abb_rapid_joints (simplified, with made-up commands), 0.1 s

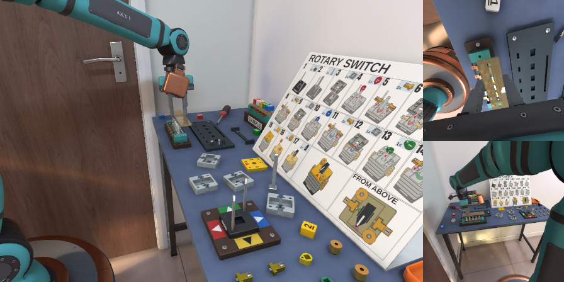R joints -37 1 110 -6 72 122, 533 330 860, 2 -11 -99, 99 13 1, 35. Camera 487 -517 1119, 17 90 -40, 98 -19 0
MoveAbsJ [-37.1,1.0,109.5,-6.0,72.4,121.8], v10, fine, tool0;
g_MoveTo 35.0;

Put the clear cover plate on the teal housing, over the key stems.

MoveAbsJ [-38.4,0.0,110.8,-5.5,72.3,123.0], v150, fine, tool0;
g_MoveTo 29.1;
